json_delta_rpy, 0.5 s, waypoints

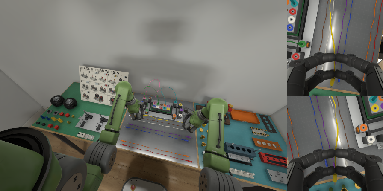R 490 -175 974, 6 30 -95, 97 -24 -1, 0, tips 18 -6 132, 18 6 132, -18 6 131, -18 -8 131. L 487 121 989, 2 -30 -95, -99 -13 2, 0, tips 18 5 133, 18 -6 133, -18 -7 133, -18 6 133. Base. Camera 109 16 1631, 65 14 -75, 21 -98 0

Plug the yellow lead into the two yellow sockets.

{"right": {"position": {"x": 81.3, "y": 7.9, "z": 27.4}, "rotation": {"roll": 15.3, "pitch": -7.2, "yaw": -12.7}, "thumb": {"thumb_x": 0.0, "thumb_y": 8.6, "thumb_z": -6.0}, "index": {"index_x": 0.0, "index_y": -12.5, "index_z": -7.5}, "middle": {"middle_x": 0.0, "middle_y": -11.6, "middle_z": -6.9}, "ring": {"ring_x": 0.0, "ring_y": 12.5, "ring_z": -7.0}}, "left": {"position": {"x": 80.1, "y": -36.2, "z": 27.3}, "rotation": {"roll": -16.5, "pitch": -5.6, "yaw": 12.3}, "thumb": {"thumb_x": 0.0, "thumb_y": -11.5, "thumb_z": -9.1}, "index": {"index_x": 0.0, "index_y": 17.5, "index_z": -12.6}, "middle": {"middle_x": 0.0, "middle_y": 17.6, "middle_z": -12.6}, "ring": {"ring_x": 0.0, "ring_y": -18.1, "ring_z": -12.6}}, "base": {"forward": -0.1, "left": -0.1, "turn_left": 0.0}}
